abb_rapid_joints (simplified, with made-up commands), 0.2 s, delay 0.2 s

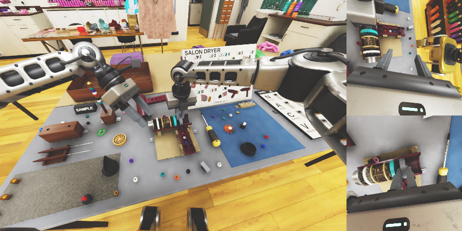R joints 91 13 -102 80 -87 79 52, 476 -20 70, 0 -1 -100, 25 -97 1, 13. L joints 80 52 -77 109 -58 75 -35, 366 95 182, -27 -60 -75, -95 6 29, 60. Torso joints 384. Base. Head 1 47. Camera 120 2 455, 68 2 -73, 2 -100 0
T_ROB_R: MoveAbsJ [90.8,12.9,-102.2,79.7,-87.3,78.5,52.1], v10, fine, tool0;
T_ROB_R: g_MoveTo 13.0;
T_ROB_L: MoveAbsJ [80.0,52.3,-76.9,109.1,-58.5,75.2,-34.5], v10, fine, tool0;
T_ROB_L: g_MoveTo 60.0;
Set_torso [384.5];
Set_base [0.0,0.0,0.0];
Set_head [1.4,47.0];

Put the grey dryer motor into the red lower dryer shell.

T_ROB_R: g_MoveTo 28.0;
T_ROB_L: g_MoveTo 59.4;
Set_base [-0.1,0.0,0.0];
